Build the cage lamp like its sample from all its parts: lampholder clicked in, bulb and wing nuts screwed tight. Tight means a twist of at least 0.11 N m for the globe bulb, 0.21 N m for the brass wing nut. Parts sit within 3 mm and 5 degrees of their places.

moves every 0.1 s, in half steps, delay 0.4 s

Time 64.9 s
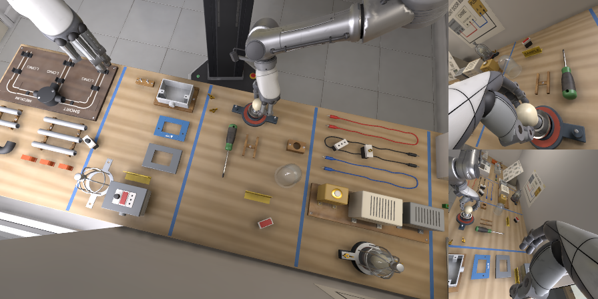C574 R431607336500600500572500431068t512509634i526592635m507593636r489544571e362556425 L536680343498600503465496594040t514478634i526422635m506422635r489456568e599582352

hold
hold
hold
L502498504499510498500
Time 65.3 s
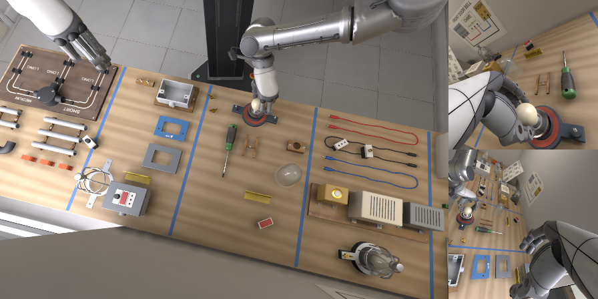C574 R431607336500600500572500431068t512509634i526592635m507593636r489544571e362556425 L536682344499600500465499594039t514477634i526421635m506422635r489456568e597583352

L502498504501522497500
L502498504501532497500
L504498503500542500500e517468503
L504498503500546500500
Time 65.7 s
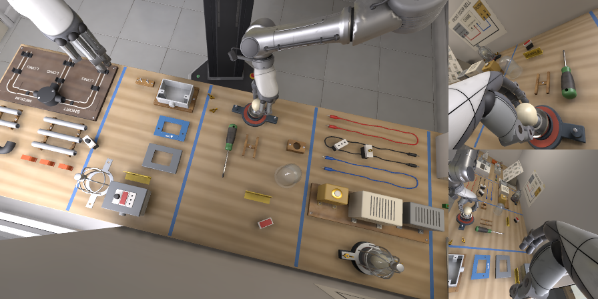C574 R431607336500600500572500431068t512509634i526592635m507593636r489544571e362556425 L536682344499600500467500595039t514477634i526421635m506421635r489456568e598583352

L504498503500544500500
L502498504501536502500
L502498504499526503500t500498500
Lt500499500i500501500m500501500
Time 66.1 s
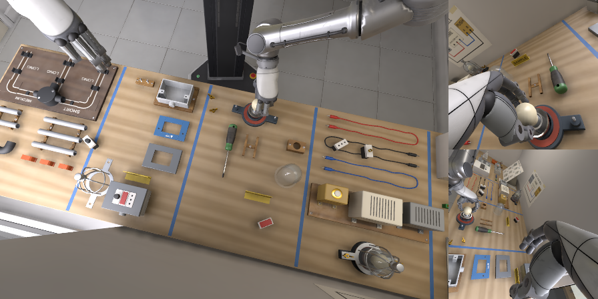C574 R431608336500600500572500431068t512509634i526592635m507593636r489544571e362556425 L536682344501600501496499600039t514477634i526421635m506421635r489456568e601577353

L501498502500504500500t500501500i500499500m500499500
hold
Lt500501500i500499500m500499500
Lt500501500i500499500m500499500
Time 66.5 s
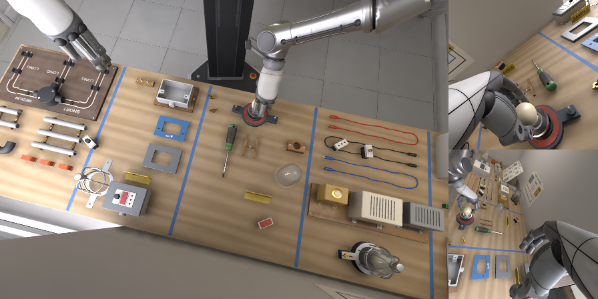C574 R431607336500600500572500431068t512509634i526592635m507593636r489544571e362556425 L536682344500600500516500599039t514477634i526421635m506421635r489456568e604574354

Lt499503500i500497500m500497500
Lt499504500i500496500m500496500
Lr500500501
Lt500503500r500501502
Lr500501503
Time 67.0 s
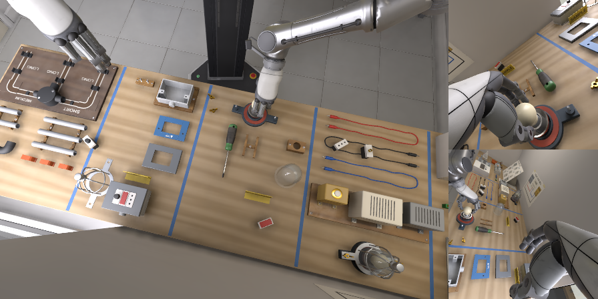C574 R431607336500600500572500431068t512509634i526592635m507593636r489544571e362556425 L536682344500600501517499599042t514478634i526419635m506419636r489456568e604574354

hold
Lr500500502
Lm501500500
hold
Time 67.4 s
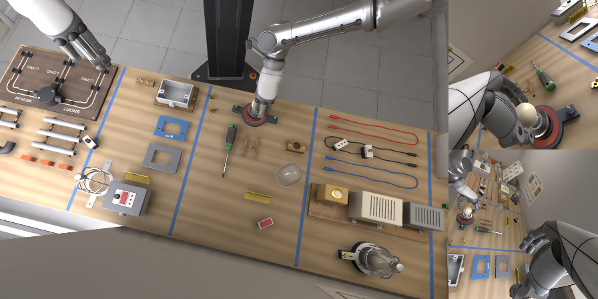C574 R431607336500600500572500431068t512509634i526592635m507593636r489544571e362556425 L536682344500600500517499599051t513483634i526416635m506416636r489457570e604574354

hold
L503498501500486500500
L503498501500470500500
L501500502500452500500
L500500500500436500500
L501500502500420500500
L501498502499408498500
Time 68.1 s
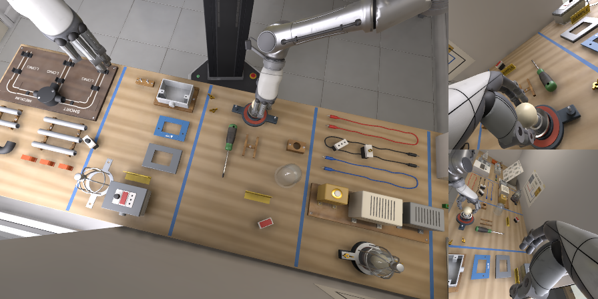C574 R431607336500600500572500431068t512509634i526592635m507593636r489544571e362556425 L536682344500600501509499600051t513483634i526416635m507416636r489457571e603575354

L502500504499402498500
L502500504499398498500e454552496
L502500504502398499500e443516492
L502500504502398499500e439492489
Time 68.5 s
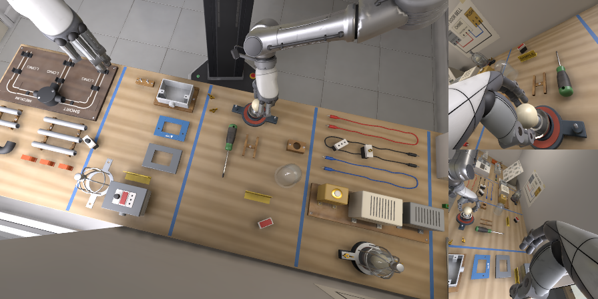C574 R431607336500600500572500431068t512509634i526592635m507593636r489544571e362556425 L536682344499600501458499591051t513483634i526416635m507416636r489457571e595586352

L501498502499398498500e462502494
L500498500499398498500e477508498
L503500501500398500500e496514502
L503498501501398502500
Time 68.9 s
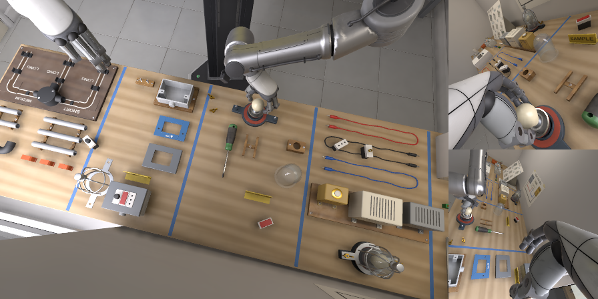C574 R431607336500600500572500431068t512509634i526592635m507593636r489544571e362556425 L536682344500600501407499536051t513483634i526416635m507416636r489457571e585591350

L503500501501398502500
L503500501500398500500
L503500501498398501500
L503500501498398501500
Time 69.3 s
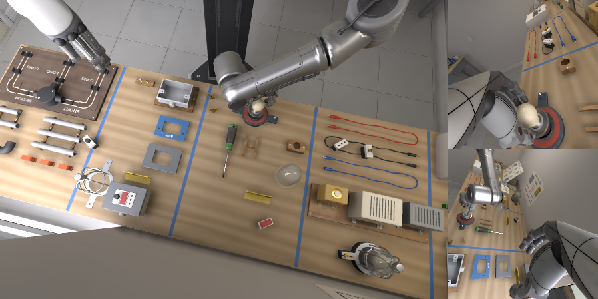C574 R430608336500600500572500431068t512509634i526592635m507593636r489544571e362556425 L536682344501600500408501461051t513483634i526416635m507416636r489457571e584594351

L504500503501398502500
L504500503499402503500
L504500500498414501500
L503498501498428501500
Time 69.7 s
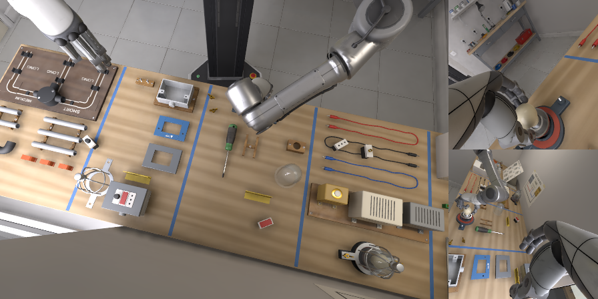C574 R431607336500600500572500431068t512509634i526592635m507593636r489544571e362556425 L536682344501600500462500408051t513483634i526416635m507416636r489457571e594602354

L501498502499446503500
L503498501499462503500
L503500501499480503500
hold
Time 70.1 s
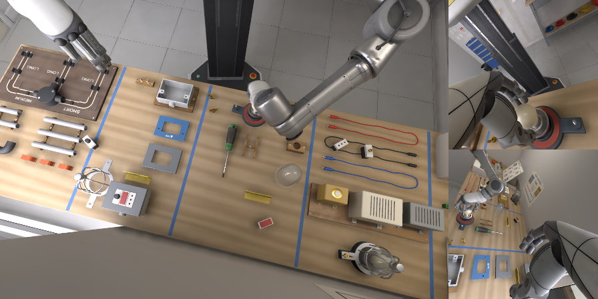C574 R431607336500600500572500431068t512509634i526592635m507593636r489544571e362556425 L536682344501600500529500404051t513483634i526416635m507416636r489457571e609607361

hold
L502498504500500500500
hold
hold
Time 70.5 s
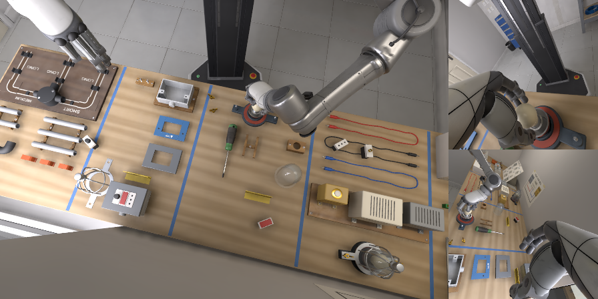C574 R431607336500600500572500431068t512509634i526592635m507593636r489544571e362556425 L536682344500600500551500414051t513483634i526416635m507416636r489457571e613608363

Lt500498500i500502500m500502500
Lt501495500i500505500m500506500
hold
Lt501496500i500505500m500506500
Lt501496500i500505500m500506500
Lt500501500i500505500m500501500
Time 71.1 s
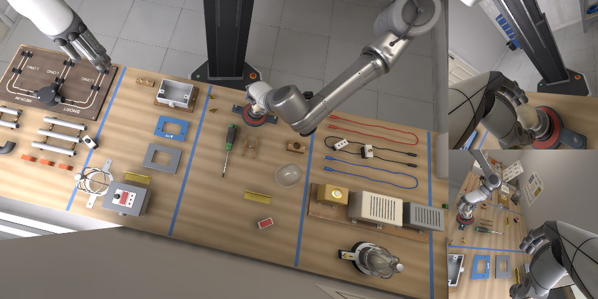C574 R431607336500600500572500431068t512509634i526592635m507593636r489544571e362556425 L536682344500600501551500414047t513481634i526418635m507418636r489457571e614608363

Lt500500499i500501500m500502499
Lt500496500i499501500m500503499r500500499
L503500501500502500500r500500497
L503500501500514500500t500496500
L503498501500530500500r500499497
L501498502500548500500i500502499
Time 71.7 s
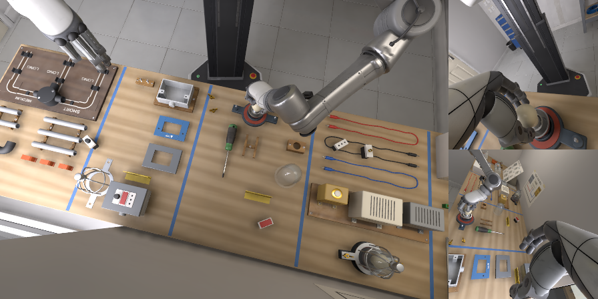C574 R431607336500600500572500431068t512509634i526592635m507593636r489544571e362556425 L536682344500600501551500414041t514480634i526423636m507423636r489457571e613608363

L501500502498564501500
L501500502500582500500
L501498502500594500500
L501498502499600498500
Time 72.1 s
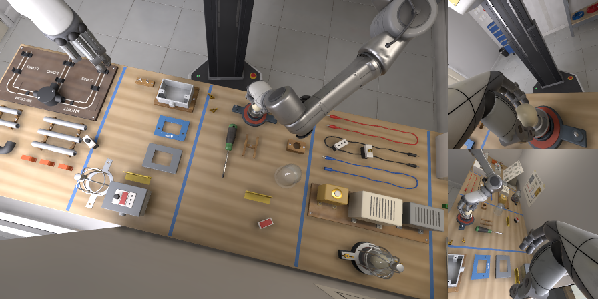C574 R431607336500600500572500431068t512509634i526592635m507593636r489544571e362556425 L536682344500600501531501405040t514479634i525422636m507422636r489456568e608607361

L501498502499604498500
L501498502499604498500
L501498502498604501500
L501498502498606501500
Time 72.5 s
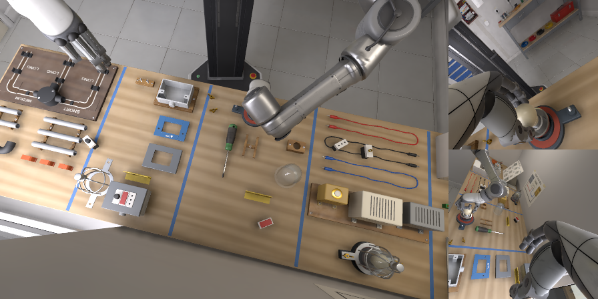C574 R431608336500600500572500431068t512509634i526592635m507593636r489544571e362556425 L536682344499600501465500406039t514478634i526423635m507423636r489456567e594603354

L503498501499606498500
L501498502499602498500
L502498504500600500500
L502498504500596500500
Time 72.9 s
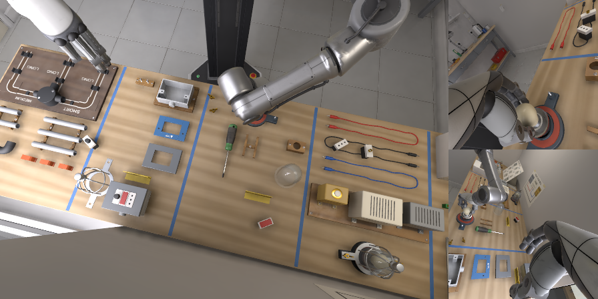C574 R431607336500600500572500431068t512509634i526592635m507593636r489544571e362556425 L536683344499600500409499459039t514478634i526423635m507423636r489456567e584595351

L502498504500588500500
L502498504500580500500e501456497
L501496502500576500500
L501496502500572500500
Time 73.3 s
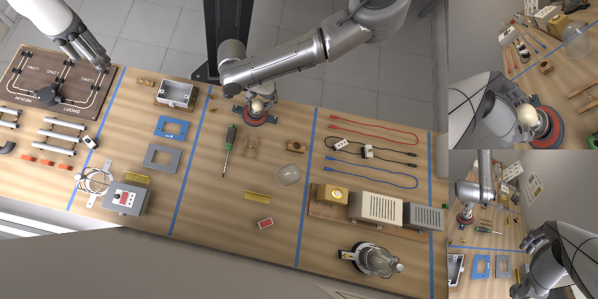C574 R431607336500600500572500431068t512509634i526592635m507593636r489544571e362556425 L536683344500600500406500533039t514479634i526423635m507423636r489456567e581585349

L502498504499570503500
L502498504499568503500
L502496504500566500500
L502498504500564500500
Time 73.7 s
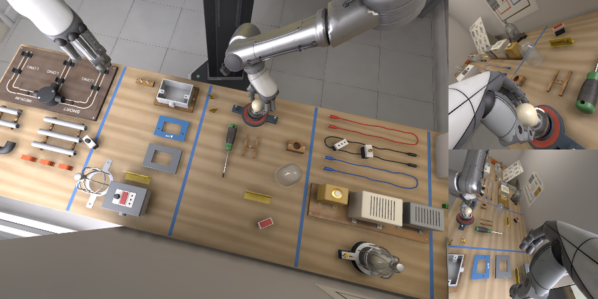C574 R431607336500600500572500431068t512509634i526592635m507593636r489544571e362556425 L536683344501600501441500580039t514479634i526423635m507423636r489456567e582576349

L501498502501560502500e523462507
L502496504501550502500t499498499
L502498504498536501500t499498499i500501500m500502499
L502498504498518501500t500499500m500501500
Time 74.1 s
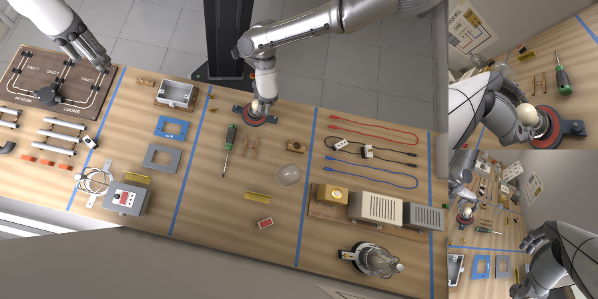C574 R431607336500600500572500431068t512509634i526592635m507593636r489544571e362556425 L536683344501600500488500599039t514478634i526423635m507423636r489456567e587568350

Lt500500501i500499500m500499500
L501496502500500500500t500501500
Lt500501500i500499500m500499500
L503498501t500502500i500499500
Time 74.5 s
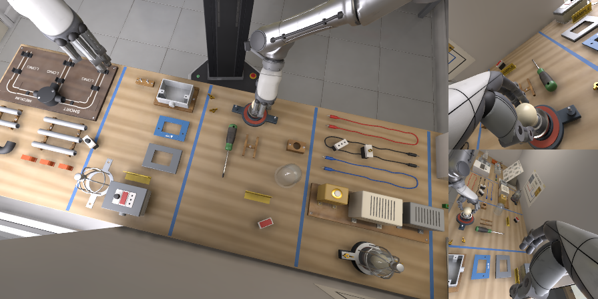C574 R431608336500600500572500431068t512509634i526592635m507593636r489544571e362556425 L536683344500600500516500599040t514478634i526422635m507423636r489456567e590564351

Lt499503500i500497500m500497500
Lt499505500i500495500m500493499r500500501
Lt500503500m500494499r500501502
Lr500501503
Lr500501503
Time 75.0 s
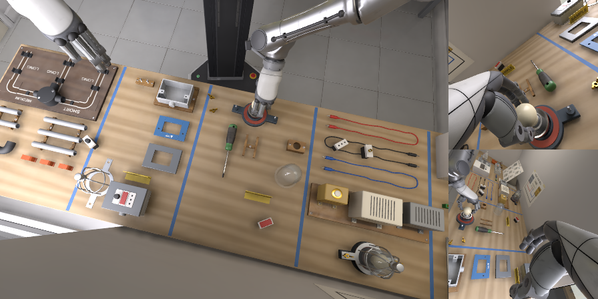C574 R431607336500600500572500431068t512509634i526592635m507593636r489544571e362556425 L536683344500600500516500599043t514480634i526421635m507421636r489456567e590563351

hold
Lm500501500
hold
hold
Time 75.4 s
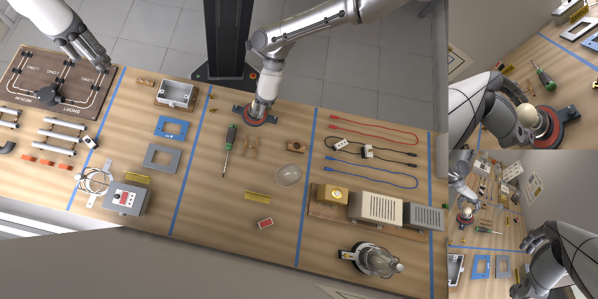C574 R431607336500600500572500431068t512509634i526592635m507593636r489544571e362556425 L536683344500600500516500599052t513483634i526416635m507415635r489457570e590564351

L502500504500486500500
L502500504500470500500
L501498502500454500500
L501498502500438500500
L501500502500420500500e467544491
L502500504500408500500
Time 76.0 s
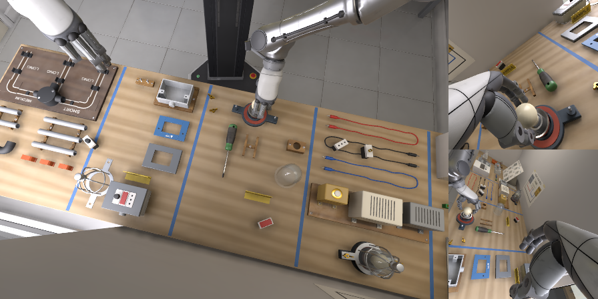C574 R431607336500600500572500431068t512509634i526592635m507593636r489544571e362556425 L536683344500600500509500600051t513483634i526416635m507416635r489457571e589565351

L501500502500402500500
L501500502500398500500
L504500503501398497500
L504500503502398499500
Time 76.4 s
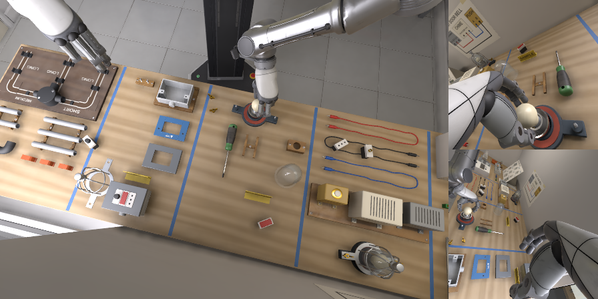C574 R431608336500600500572500431068t512509634i526592635m507593636r489544571e362556425 L536683344500600500458500591051t513483634i526416635m507416635r489457571e584574349

L501500502500398500500
L501500502500400500500
L503500501500400500500
L503500501500398500500
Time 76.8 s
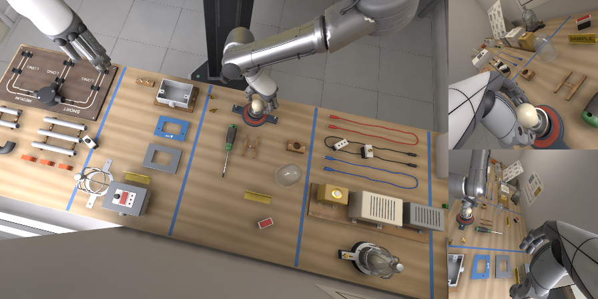C574 R431607336500600500572500431068t512509634i526592635m507593636r489544571e362556425 L536683344500600501407500536051t513483634i526416635m507416635r489457571e581586349

L504500503500398500500
L504498503500400500500
L503498501498400501500
L503500501498400501500
